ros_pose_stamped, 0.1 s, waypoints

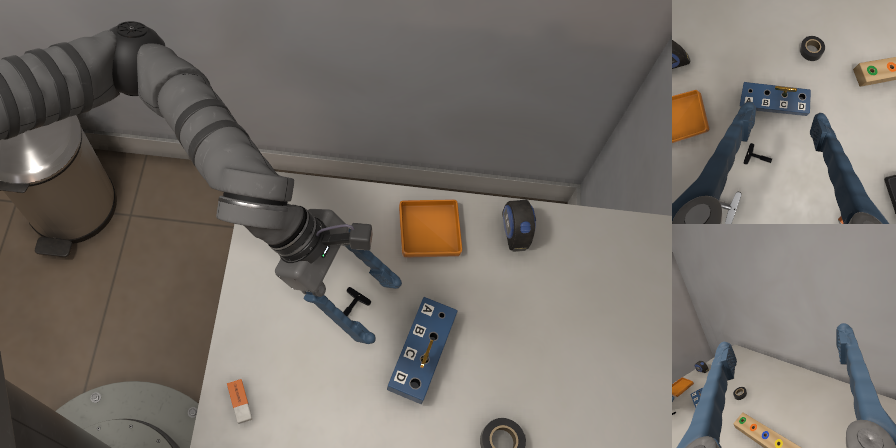R 395 -526 476, 99 11 -7, 12 -99 9, 124. L 568 -39 155, 47 -44 -77, -70 -72 -2, 70. Camera 404 -350 1155, 14 40 -91, 95 -32 0
right_pose: {position: {x: 0.3951, y: -0.5258, z: 0.4757}, orientation: {x: -0.728, y: -0.076, z: -0.682, w: 0.007}}
right_gripper: {position: 0.1240}
left_pose: {position: {x: 0.5678, y: -0.0394, z: 0.1553}, orientation: {x: 0.869, y: -0.358, z: 0.320, w: 0.119}}
left_gripper: {position: 0.0699}

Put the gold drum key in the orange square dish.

right_pose: {position: {x: 0.3950, y: -0.5257, z: 0.4758}, orientation: {x: -0.727, y: -0.076, z: -0.682, w: 0.008}}
left_pose: {position: {x: 0.6072, y: -0.0797, z: 0.0964}, orientation: {x: 0.878, y: -0.337, z: 0.318, w: 0.122}}
